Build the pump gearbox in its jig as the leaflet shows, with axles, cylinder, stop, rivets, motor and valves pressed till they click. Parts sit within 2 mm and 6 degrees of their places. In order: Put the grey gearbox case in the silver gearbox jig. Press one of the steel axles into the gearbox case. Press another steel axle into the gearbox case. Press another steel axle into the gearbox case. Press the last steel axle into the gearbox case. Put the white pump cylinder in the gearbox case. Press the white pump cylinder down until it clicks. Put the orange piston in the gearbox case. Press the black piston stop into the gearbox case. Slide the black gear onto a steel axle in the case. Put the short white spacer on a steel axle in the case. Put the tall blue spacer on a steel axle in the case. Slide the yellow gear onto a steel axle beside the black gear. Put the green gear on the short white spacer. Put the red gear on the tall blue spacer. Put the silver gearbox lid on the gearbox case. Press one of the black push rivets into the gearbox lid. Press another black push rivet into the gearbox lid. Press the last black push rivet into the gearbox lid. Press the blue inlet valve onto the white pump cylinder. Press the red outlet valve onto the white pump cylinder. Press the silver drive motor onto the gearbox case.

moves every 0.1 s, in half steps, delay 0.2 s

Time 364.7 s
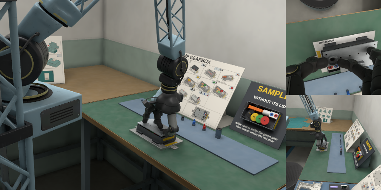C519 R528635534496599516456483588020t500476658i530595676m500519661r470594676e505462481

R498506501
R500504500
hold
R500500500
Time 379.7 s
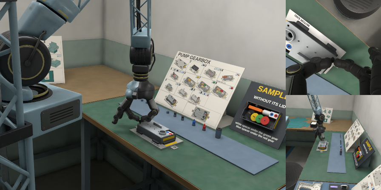C519 R506635555502600500404502528004t500484658i530598675m500511660r470598675e489459511

R500504500
R500504500
R500504500
R500504500
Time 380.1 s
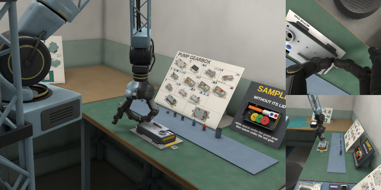C519 R506635555502600500404502528004t500484658i530598675m500511660r470598675e490459512

R500504500
R500504500
R500504500
hold
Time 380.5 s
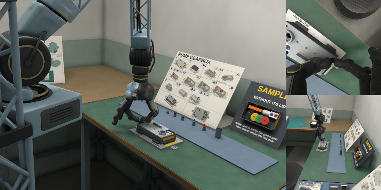C519 R506636555502600500404502528004t500484658i530598675m500511660r470598675e490460512

hold
R500504500
R500510500t500510494i500501499m500485491r500501499
R500514500t500513492m500480488
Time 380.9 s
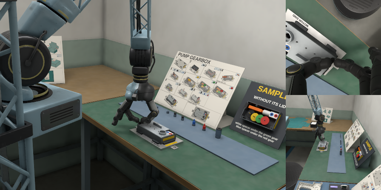C519 R506637555502600500404502528004t500484658i530598675m500511660r470598675e490460513

R500518500i500500499r500500499
Ri500498501m500479488r500498501
Ri500496501m500479488r500496501
hold
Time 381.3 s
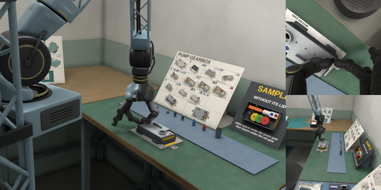C519 R506637555503600500404503528004t500484657i530598675m500511660r470599675e490461514

hold
R500510500t500507497i500501500m500489495r500501500
R500506500t500501500i500502500m500499500r500502500
R500502500t500499500m500501500
R500500500
R500498500t500498500m500501500
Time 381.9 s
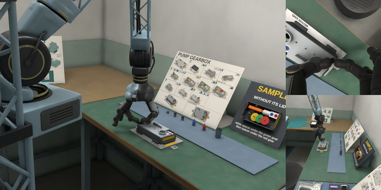C519 R506637555503600500404503528004t500484657i530596676m500511660r470596676e490461513

R500494500t500498500m500502500
R500488500t500497500i500509495m500505500r500509495
R501484502t500498500i500517490r500517490
R514480515500502500500t500499500i500520487r500517490
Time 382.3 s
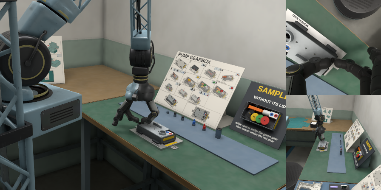C519 R506637555502600500404502528006t500482657i530596676m500512659r470597676e490460513

R530476534500504500500i500516489r500516489
R547480555499506503500i500512491r500513490
R560486566499508503500i500508494m500500501
R565494572501508502500i500505496r500506495
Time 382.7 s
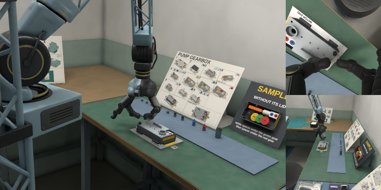C519 R509632558503600500404503529012t500481657i530616664m500517659r470614665e490459510

R566496574502508499500
R566500574500508500500i500501499
R566502574500508500500
R566506574503508501500
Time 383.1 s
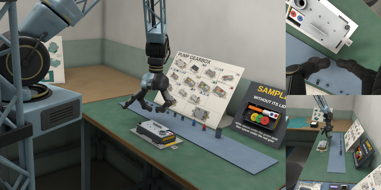C519 R522630573501600499406501535013t500480657i530624658m500517660r470624658e498466511

R565508572502508499500
R564514571502508499500
R558518567502508499500
R544524552502506499500
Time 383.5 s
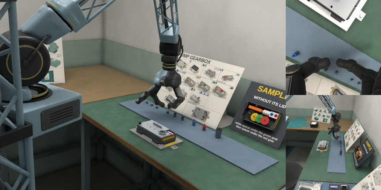C519 R537631589500600499409500541013t500480657i530624657m500517660r470624657e505477518

R530526532
R513518513
hold
hold
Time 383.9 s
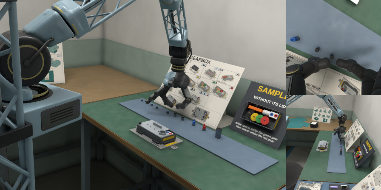C519 R547637601499600499410500544013t500480657i530625657m500517660r470624657e511489524

hold
hold
R501514502
R501526502
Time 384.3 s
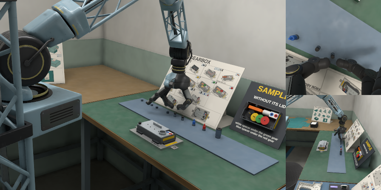C519 R547637601500600500410500544013t500480657i530625657m500517660r470624657e511489524

R501530502
R501522502
R500512500
hold
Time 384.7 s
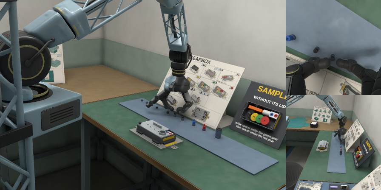C519 R547642601500600500410500544013t500480657i530625657m500517660r470624657e512491526

hold
R500500500
hold
hold
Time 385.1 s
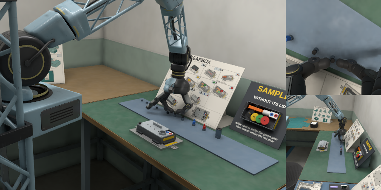C519 R547643601500600500410500544013t500480657i530625657m500517660r470624657e512492527

Rt500502501m500498500
Rt500505501m500495500
Rt500505500m500495499
Rt500505500m500494500
Rt500499500m500495500
Rt500500499m500499499
Rt500502498i500497503m500496497r500497502
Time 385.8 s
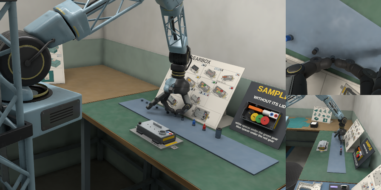C519 R547643601500600500410500544004t500484658i530625657m500512660r470624657e512492527

Ri500494505r500495505
Rt500504498i500494505m500495498r500493506
Rt500505498i500494505r500492506
Ri500492506m500494497r500492506
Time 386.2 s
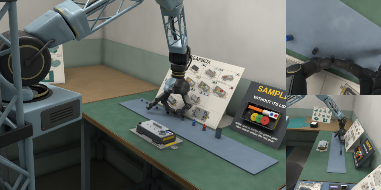C519 R547643601500600500410500544004t500484658i530622659m500511660r470622659e512492527

R500494500t500506497i500492506m500493496r500492506
R500486500i500493505m500492496r500492505
R500480500t500507496i500493504m500491495r500492505
R499478498i500493504m500490495r500493504
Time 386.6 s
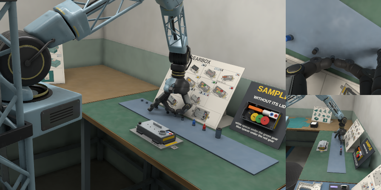C519 R547642601500600500410500544003t500484658i530612667m500511660r470612667e512492526

R494468487500502500500i500493504r500492504
R486460471i500492504r500493504
R472458449500504500500i500493504r500494503
R462466428i500494503r500494503
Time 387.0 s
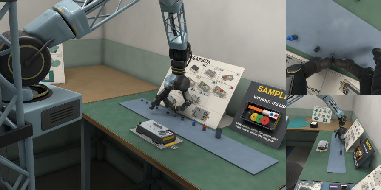C519 R547638600500600500411500545003t500484658i530605671m500511660r470603672e510488524

R456476417501504502500i500495502r500496502
R454484413499506503500
R456492412498506501500
R454498413498504501500
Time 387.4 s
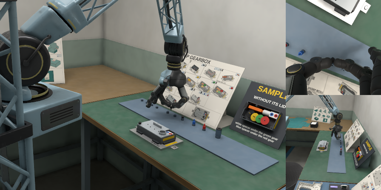C519 R539630586500600501412500547003t500484658i530597675m500511660r470596676e505475515

R454504413498504501500
R459510418499506503500
R467518438
R479520459
